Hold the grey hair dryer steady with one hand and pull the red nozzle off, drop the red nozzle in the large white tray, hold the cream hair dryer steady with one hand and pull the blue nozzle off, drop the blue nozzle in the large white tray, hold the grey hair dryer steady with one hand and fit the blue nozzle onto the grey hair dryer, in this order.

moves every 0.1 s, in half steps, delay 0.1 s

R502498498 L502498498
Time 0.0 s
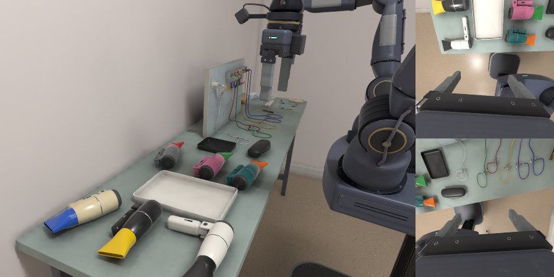C522 R585539559500600500550500587110e654473522 L536537401500600500550500587110e607474369

B501503501
B503512502
L500500498 B506524505
B510536507
R496498494 B513546509
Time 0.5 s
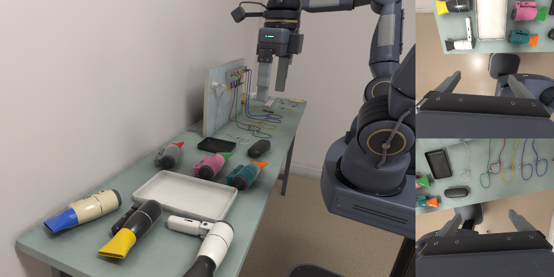C522 R578539552500600500549500587110e647473516 L531537394500600500549500587110e602474362

B515554511
B516560512
B517565513
B517566513
B517566514
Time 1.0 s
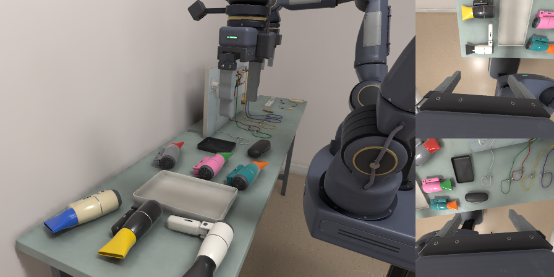C522 R550539526500600500545500589110e621473493 L510537365500600500545500589110e583474338

L502500498 B516561513
B515556511
B513550510
B511540508
B508528506
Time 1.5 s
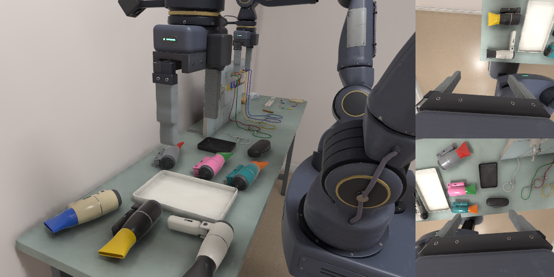C522 R527539501500600500541500591110e599473472 L493537339500600500541500591110e567474315

B505516503
hold
hold
hold
hold
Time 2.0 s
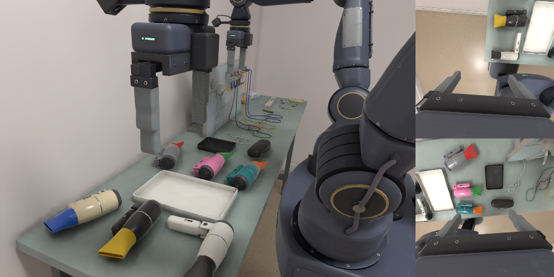C522 R524539499500600500541500591110e596473469 L491537337500600500541500591110e565474312

hold
hold
hold
R496510500500492502500 L501506514502504500500
R486522501500482502500 L495516532502508502500
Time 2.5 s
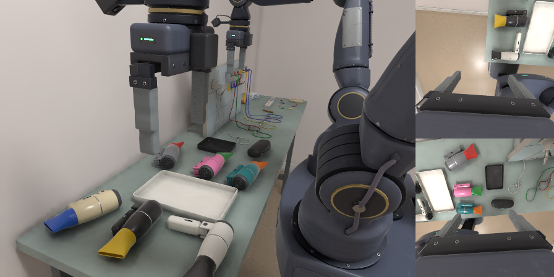C522 R524539498500600500539500592110e596473469 L491537337500600500542500591110e564474312

R470544503498468502500 L490530561504516502500
R457560506498456504464 L483540587508520505493
R449572507497448506500 L482548601510524505500
R445578506497444508500 L481550609509526507500
R445578506499444508500 L481552609509526507500
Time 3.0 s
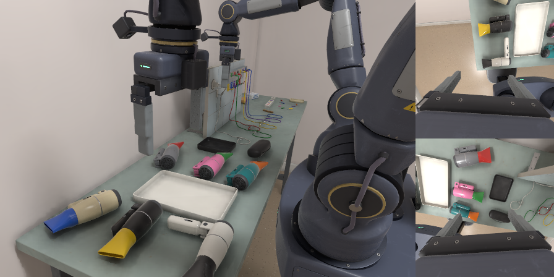C522 R512555500497600497501503600093e585477474 L486548359497600506557497582110e553473315

R447576507499444506500 L481552611511528507500
R447576507499444506500 L481552611512528505500
R449576505497444506500 L481550607510526505500
R447578505497442508500 L481550611511526507500
R447576507497444508500 L481550609511526507500
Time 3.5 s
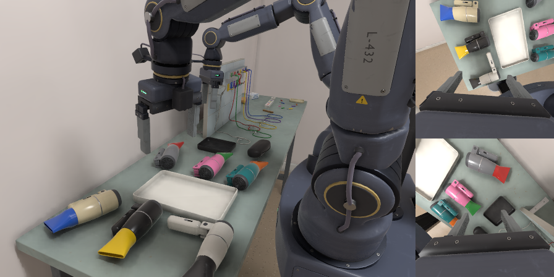C522 R498576502494600493452504588074e570487483 L481562387495599515575494566103e533473325

R447576505497444508500 L481550609511528507500
R447576505499444506500 L481552611509528507500
R447572505499444506500 L481552611509526507500
R447566505497444508500 L481550609511526507500
R449556507497444508500 L481548607512526505500
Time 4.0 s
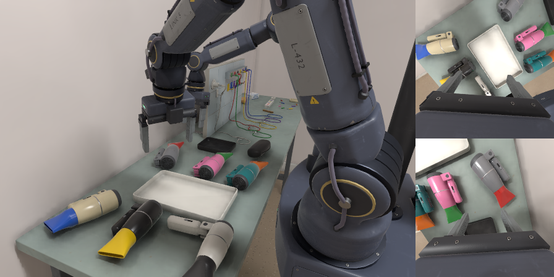C522 R484595503494599487415502553074e556504492 L476575416495597524589493545103e514479342

R449546505499444506500 L481550607510526505500
R451534503499446506500 L481550607509526507500
R453526503497450506500 L481550609511528507500
R465516504499464506500 L479548606511526507500
R478510500500476504500 L479550606509526507500
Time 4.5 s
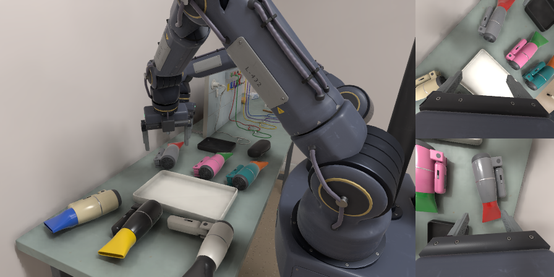C522 R472604505496598483401498511074e545520494 L471589444498594533597495523103e499493362

R492502499500488502500 L481550607509526507500
L481550607509526507500
L482548601511526507500
R500498498 L482548595510524505500
L487536573508518505500
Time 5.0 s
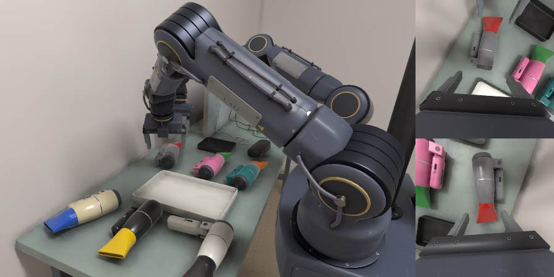C522 R470605505496598483400497506074e544521494 L466602470502592540600498500103e490514380

L491522547506512505500
L494508519
hold
hold
L500498498
hold
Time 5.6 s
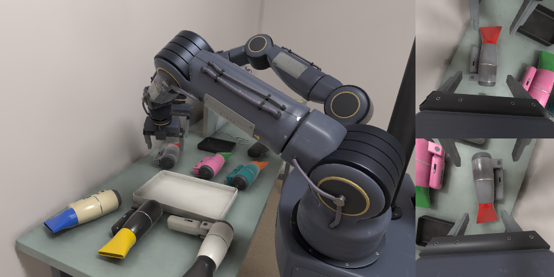C522 R470605505496598483400497506074e544521494 L465605477502591542600500494103e490520385

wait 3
R502496496 L502496496
hold
R500496496 L500496496
hold
hold
R500506496 L502506500
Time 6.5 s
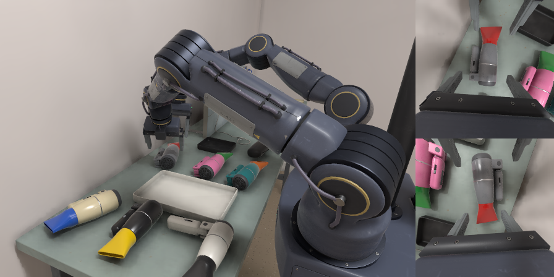C522 R470605505496598483400497506074e544521494 L465605477502591542600500494103e490520385

R499516494502498502500 L500516504
R497532490502498504500 L497534510
R495546487 L496544516
R495554487500500502500 L500552520
R497552488 L502550520
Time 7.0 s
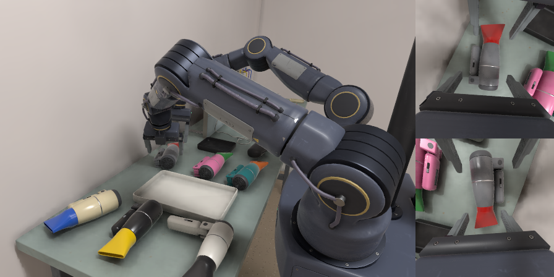C522 R469613503495598483400496505074e542525494 L464613480502591542600500494103e489527389

R499540490 L502538516
R499524492500500500460 L501522510502500500460
R500512496500500500460 L502510504502500500460
R500504496500500500460 L502504500500500500460
L500500498500500500500
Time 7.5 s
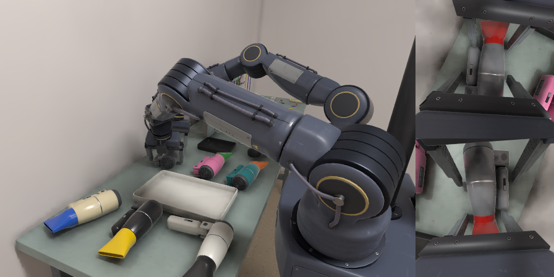C522 R468621502494598483400495505067e541529495 L464620483502590543600500494102e490533393

R502498498502500502460 L500498498500500500460
R502498498502500502460 L500498496500500500460
R502498498500500500490 L502498496500500500490
R502498498500500500490 L500498496500498500490
R502498498500500500490 L500498496500500500490
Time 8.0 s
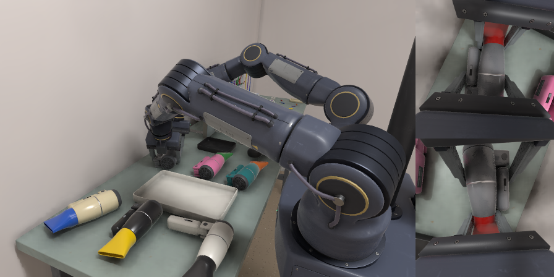C522 R468621502494598483400494505048e541529495 L465620483503591542600500494082e490533393

hold
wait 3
R502498502
R501498506
R503498512
R504498521
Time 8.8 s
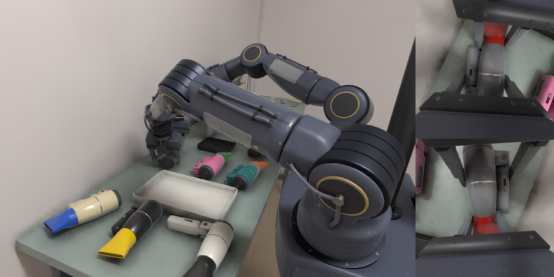C522 R468621502494598482400494505048e541529495 L464620484503591542600500494082e490533393

R503498526
R503498528 L501498492500500500500
R503498526
R503498510
hold
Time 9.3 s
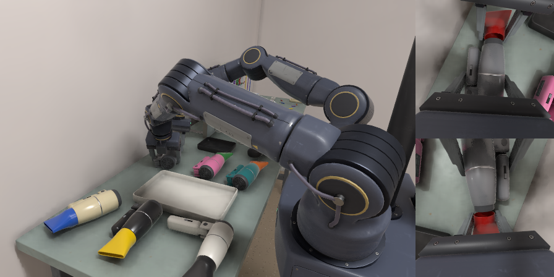C522 R469621507494598483400495505048e541531496 L464620483502591542600500494082e490533393

hold
hold
R500488496 L502498498500500500521
R500476496
R500456496498500500500
R502442496496500498500 L502496496
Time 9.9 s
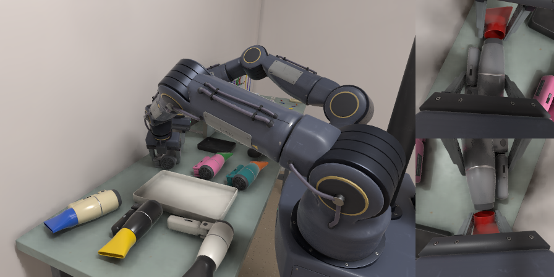C522 R469618507494598483400495505048e542529495 L464620483502591542600500495082e490533393

R503430494496500500500 L501486490
R506430484496500500500 L500468484
R514436459494500499500 L499442472
R523450432494500497500 L498422460
R531470409494500497500 L490414443500504502500
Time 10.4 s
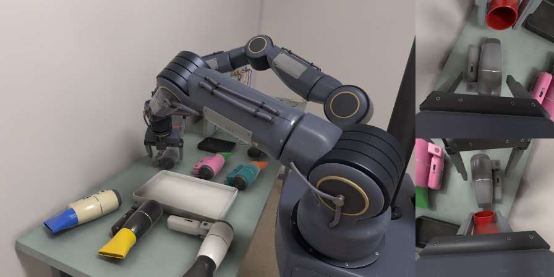C522 R470602502495598479400496505048e546518494 L464612480502591542600500495103e489524387

R535486397 L481424428498508502500
R539498393494500499500 L466452416496514504500
R539498391494500499500 L455476407495520508471
R537498393494500499500 L451494405495522508500
R537498393494500499500 L450498402495522508500
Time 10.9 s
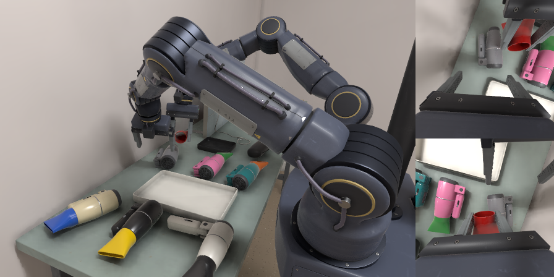C522 R479600476495597475400497506048e552505490 L456599460503592540598504483103e485514369

R537498393494498497500 L448500402493522509500
R539498393494498497500 L448500402493522509500e482506436
R537498393 L449500404495520510500
R539498393494500499500 L448500402495520510500
R539498393494500499500 L450500402493522509500
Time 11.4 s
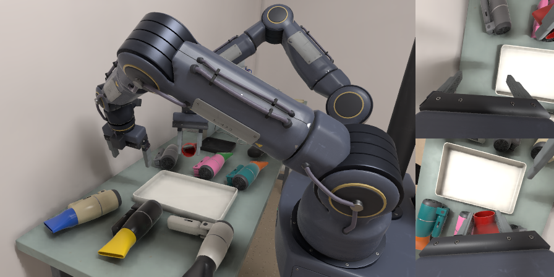C522 R489600448497596471400498505048e552498483 L442600435503594535593511464096e481514353

R539498395494500499500 L447498404493522507500
R537504395494500497500 L447500404493522507500
R534516401494500497500 L449500404495522510500
R530546419494500499500 L447502404495522510500
R522574444494500499500 L447506404493522509500
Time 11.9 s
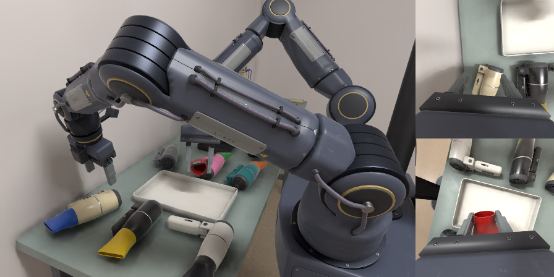C522 R497602422498594466400500505048e546496475 L429600410502596529583515446074e480516340

R513582473494500499500 L453516409493520507500
R507576491 L458524415495518508500
R504552500 L470524437497512506500
R502526500500500500526 L482516462498508504500
R502510502 L492506483
